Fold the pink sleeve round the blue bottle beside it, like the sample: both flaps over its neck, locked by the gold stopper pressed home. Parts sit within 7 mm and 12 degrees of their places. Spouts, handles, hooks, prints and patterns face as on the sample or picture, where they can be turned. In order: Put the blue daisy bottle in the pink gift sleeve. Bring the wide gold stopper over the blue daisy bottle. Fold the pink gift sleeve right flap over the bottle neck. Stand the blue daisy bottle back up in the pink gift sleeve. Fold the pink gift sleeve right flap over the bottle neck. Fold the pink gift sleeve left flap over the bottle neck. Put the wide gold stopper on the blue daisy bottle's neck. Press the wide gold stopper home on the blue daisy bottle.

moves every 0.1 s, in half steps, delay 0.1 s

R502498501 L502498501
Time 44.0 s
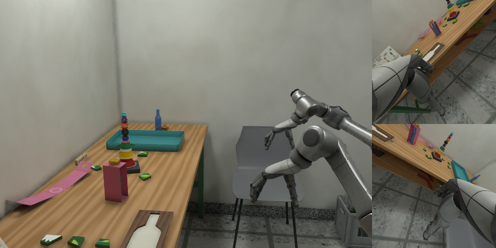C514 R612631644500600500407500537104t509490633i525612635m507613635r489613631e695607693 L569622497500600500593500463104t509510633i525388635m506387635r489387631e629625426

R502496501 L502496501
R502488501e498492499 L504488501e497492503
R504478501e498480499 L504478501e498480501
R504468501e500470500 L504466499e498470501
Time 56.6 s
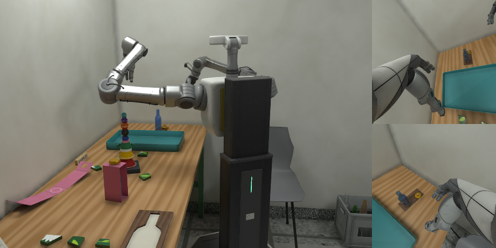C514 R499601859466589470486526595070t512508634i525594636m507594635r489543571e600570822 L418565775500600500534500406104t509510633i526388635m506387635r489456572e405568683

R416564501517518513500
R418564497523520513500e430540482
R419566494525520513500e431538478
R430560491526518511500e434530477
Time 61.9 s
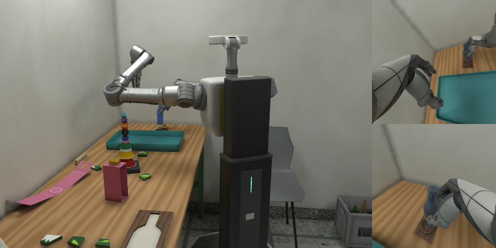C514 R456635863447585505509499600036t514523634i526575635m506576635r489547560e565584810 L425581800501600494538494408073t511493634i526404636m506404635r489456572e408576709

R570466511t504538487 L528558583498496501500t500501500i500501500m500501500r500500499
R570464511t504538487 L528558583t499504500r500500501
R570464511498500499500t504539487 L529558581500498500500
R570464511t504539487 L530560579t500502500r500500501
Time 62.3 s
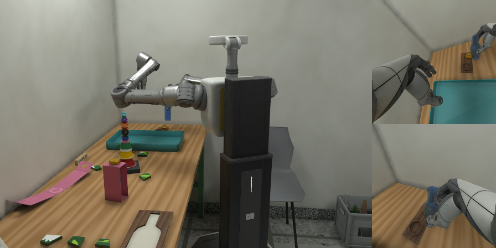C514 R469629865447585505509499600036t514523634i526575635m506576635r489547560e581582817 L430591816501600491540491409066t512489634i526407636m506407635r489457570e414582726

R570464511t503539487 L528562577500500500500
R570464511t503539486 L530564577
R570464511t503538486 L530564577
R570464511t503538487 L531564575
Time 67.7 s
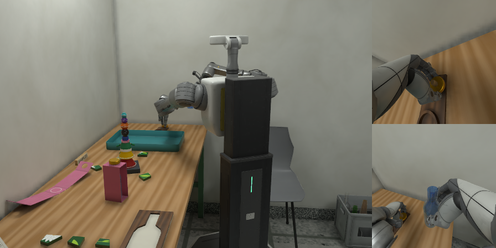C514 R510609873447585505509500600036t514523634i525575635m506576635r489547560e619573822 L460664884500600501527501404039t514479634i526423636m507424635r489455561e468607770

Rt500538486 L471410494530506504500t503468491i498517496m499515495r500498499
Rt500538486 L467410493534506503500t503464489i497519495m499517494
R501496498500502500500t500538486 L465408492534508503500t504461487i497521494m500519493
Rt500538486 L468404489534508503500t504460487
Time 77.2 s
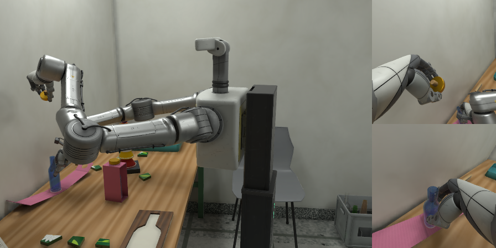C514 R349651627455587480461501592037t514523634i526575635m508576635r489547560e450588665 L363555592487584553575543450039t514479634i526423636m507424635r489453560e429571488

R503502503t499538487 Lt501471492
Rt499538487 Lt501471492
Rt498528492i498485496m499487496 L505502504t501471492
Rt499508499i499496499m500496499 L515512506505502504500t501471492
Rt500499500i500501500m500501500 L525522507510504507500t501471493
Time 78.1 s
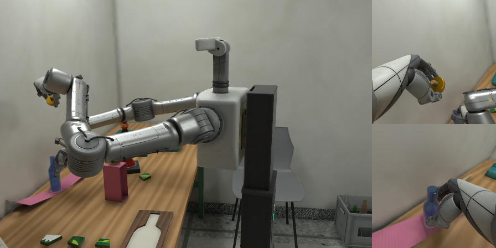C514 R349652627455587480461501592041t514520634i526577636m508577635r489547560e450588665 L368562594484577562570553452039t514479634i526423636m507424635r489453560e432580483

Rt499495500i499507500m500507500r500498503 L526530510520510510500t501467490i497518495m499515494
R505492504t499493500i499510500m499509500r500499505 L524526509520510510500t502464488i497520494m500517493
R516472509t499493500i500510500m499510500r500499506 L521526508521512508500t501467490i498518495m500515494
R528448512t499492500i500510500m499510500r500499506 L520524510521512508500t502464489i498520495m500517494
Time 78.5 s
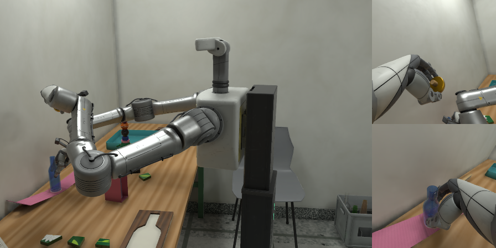C514 R349652627455587480461501592053t513515634i525584636m508584635r489545563e450588666 L373568596483565574562565457039t514479634i526423636m506425635r489453560e437594480

R541426518i500507500m500507500r500499505 L518522509521510508500t501467491i498518495m500515495
R548412522498500501500r500498504 L518522509519510507500t501469492i497516496m500514495
R553410519497496503500r500499502 L517522507519512507500t500471493m500513496
R554418513493490509500 L514520508519514507500t501467490i497517495m499515494
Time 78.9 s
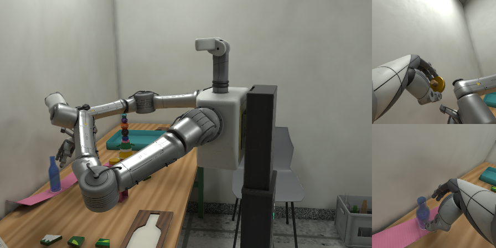C514 R357638630454586479461501592070t512508634i526594636m507594635r489544570e451579678 L377572597486553584555575462039t514479634i526423636m507425635r489453560e441605480

R551436504490484514500e527482574 L514520508521512508500t502463489i497519495m499517494
R548452499486478519500e533500576 L514518508521512508500t502460487i497521494m499519493e505500497
R547460495483476522500 L512518510519512507500t502460487e494430477
R545462494481476522500 L510516507519512505500t502460487e484396475
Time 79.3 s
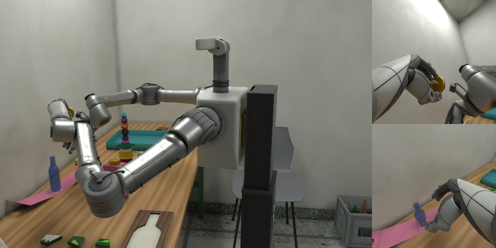C514 R367624631448580469451502587071t512507634i526594636m507594635r489543571e457574694 L380577599492539592547583469039t514479634i526423636m507425635r489453560e444607478

R541460493480474519500 L513516504519512507500t502460487e484426491
R540458492480474519500 L513516506521512508500t502460487e483472510
R538458492478476519500 L510514507519512507500t502460487
R536458491479476517500 L510514507519514505500t502460487
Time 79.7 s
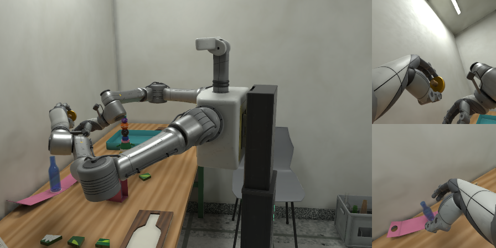C514 R375615629444566449435505576071t512507634i526594636m507594635r489543571e466575708 L381580600498525597540589478039t514480634i526424636m507425635r489453560e441593475

R532456490477474514500 L510516509519514505500t501463489i498519495m500516494
R530456490476474512500 L510514509521512508500t500469491i498516495m500514495
R528456489474474511500 L508514508521512508500t500469491
R526456491474474511500 L507512506519512505500t500469491i497516496
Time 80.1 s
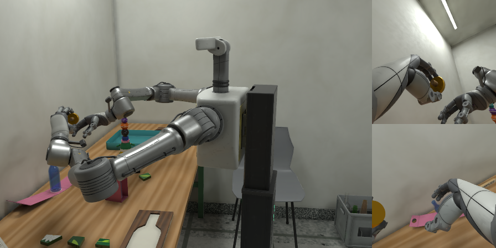C514 R382605625449550430422508562071t512507634i526594636m507594635r489543571e474577718 L383583601506510599534593488039t514480634i526424636m507425635r489453560e438597479

R522454490473474509500 L506512508519514505500t501465489i497518495m499515494
R520454487474474505500 L506514508519514507500t500470492i498515496m500513495
R516454486472474503500 L506514508519512507500t500471492
R514456487472474503500 L507512506519512505500t501467491i497517496m500515495
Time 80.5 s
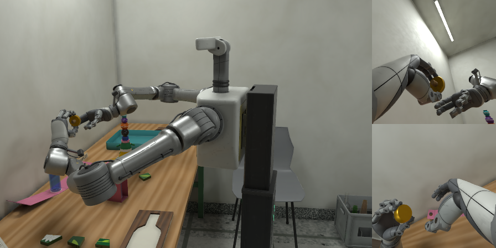C514 R387595622461532414412513545071t512507634i526594636m507594635r489543571e480578724 L384586603516497599529596499039t514480634i526423635m507425635r489453560e435603486

R510462488477478502500 L507510506517510505500t500469492i497516496m499514495
R507470491483484501500e498464499 L505506505513508504500t500469491
R503484497e497472497 Lt500471492i498515496m499513495
R502494499496498501500e497486497 Lt500471492
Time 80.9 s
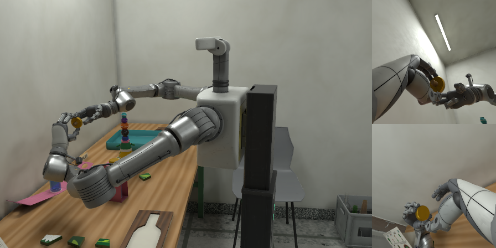C514 R390587619475517405406518528071t512507634i526594636m507594635r489543571e482572725 L385588604523485596526596509039t514480634i526423636m507425635r489453560e433609493

Re497496497 Lt500471492
Lt500471492
Lt500471492
Lt500471492
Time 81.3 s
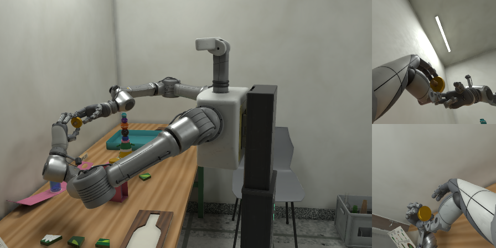C514 R389586619476515404405519526071t512507634i526594636m507594635r489543571e482571725 L385588604524485596525596509039t514480634i526423635m507425635r489453560e432609494

Lt500471492
Lt500471492
L502498499t500471492
Lt500471492
Lt500471492
Lt500471492
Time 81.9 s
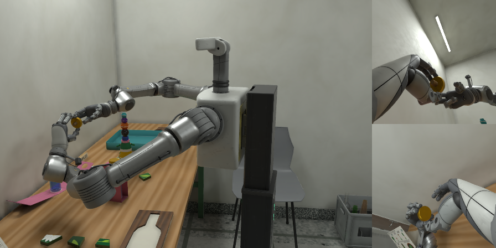C514 R389586619476515404405519526071t512507634i526594636m507594635r489543571e481571725 L385588603524485596526596509039t514480634i526423635m507425635r489453560e432609493

Rt500502500 Lt499471492
R502498492t501505501i500497500m500496500 L504498501t499471492
R498500479t501506501i500496500m500495500 Lt499471492
R495504465t501505500i500496500m500495500 Lt499471492
R494506457t501503500i500495500m500495500 Lt499471492
R493506459t501503500i500495500m500495500 Lt499471492
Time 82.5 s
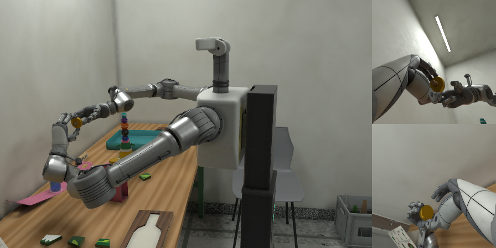C514 R389586615476515404405519526061t512513634i526590636m507590635r489543571e479574723 L385588604524485596526596509039t514480634i526423635m507425635r489453560e432609493

R495506465t501503500i500495500m500495500 Lt499471492
R500502479t501504500i500495500m500495500 Lt499471492
R502500492t501504500i500495500m500495500 Lt499471492
Rt501504500i500495500m500495500 Lt499471492
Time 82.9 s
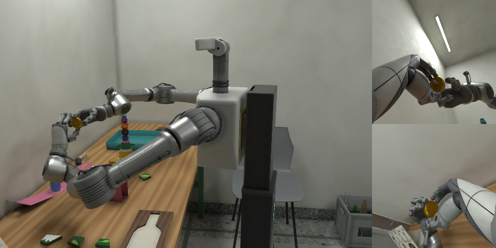C514 R387588607476515404405519526051t513517634i525584636m507583635r489543571e474579718 L385588603524485596526596509039t514480634i526423635m507425635r489453560e432609493

R504498501t501504500i500494500m500495500 Lt499471492
Rt500499500i500494500m500499500 Lt499471492
Rt500501500i500499500m500499500 Lt499471492
Rt501517497i499493498m500492497r500500499 Lt499471492
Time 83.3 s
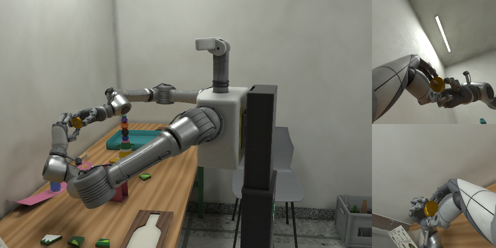C514 R387588607476515404405519526045t513519634i526579636m507580636r489543571e474579718 L385588603524485596526596509039t514480634i526423635m507425635r489453560e432609493

Rt503532492i498486496m499485495r500500497 Lt499471492
Rt504540487i498480495m499481493r500500497 Lt499471492
Rt504538487r500500497 Lt499471492
Rt504539486i498479494m500480493r500500497 Lt499471492
Rt504539487r500500497 Lt499471492
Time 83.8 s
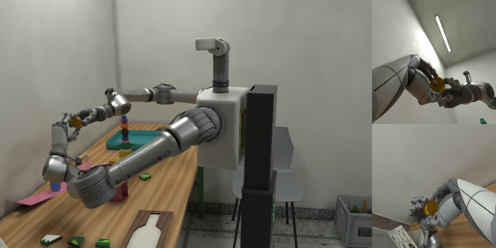C514 R387588607476515404405519526040t514522634i526578635m506578635r489544568e474579718 L385588603524485596526596509039t514480634i526423635m507425635r489453560e432609493

Rt504538487r500500497 Lt499471492
Rt504539486r500501497 Lt499471492
Rt504539486r500501497 Lt499471492
Rt504539486 Lt499471492
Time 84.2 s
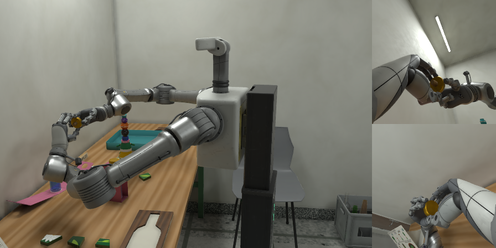C514 R387588607476515404405519526039t514522634i527578635m507578635r489544564e474579718 L385588603524485596526596509039t514479634i526423635m507425635r489453560e432609493

Rt504539486r500501498 Lt499471492
R504496501t504539486 Lt498471492
Rt504539486r500502499 Lt498471492m500513495
Rt504539486 Lt499469492i497517496m500514495
Rt504539486 Lt499466490i497519495m500516494
Rt504539486 Lt500462488i497521494m500518493
Rt504539486 Lt500471492i498516496m500514495
Rt504539486 Lt500492499i499504499m500504499
Rt504539486 Lt500501500i500499500m499500500
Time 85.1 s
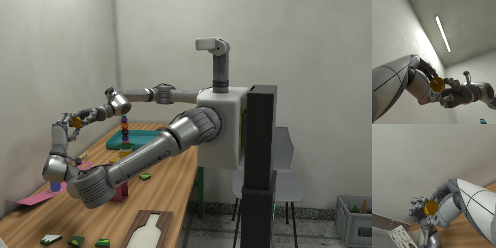C514 R387588607476515404405519526039t514522634i527578635m507578635r489547560e474579718 L385588603524485596525596509039t514479634i526423636m508424635r489453560e432609493

R504498501t504539486 Lm499500500
Rt504539486 Lt500501500i499500500m500500499
Rt504539486 Lt500501500i499500500m500499500
Rt504539486 Lt500503500i500497500m500497500
Rt504539486 Lt499505500i500493500m500492500r500502504
R504498501t504539486 Lt499507500i500490499m500489500r500501505
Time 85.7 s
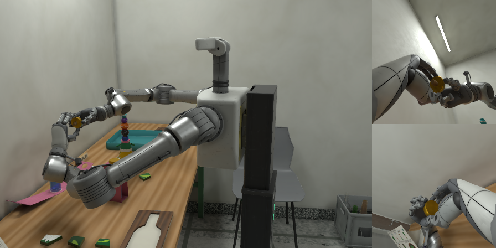C514 R387588607476515404405519526039t514522634i527578635m507578635r489547560e474579718 L385588603524485596526596509046t513482634i526419636m507421635r489453560e432609493

Rt504539486i496479494 Lt499506500i500491500m500490500r500501506
Rt504539486 Li500495500m500495500r500501506
Rt504539486 Lt500501500i500499500
Rt504539486 Lr500502504
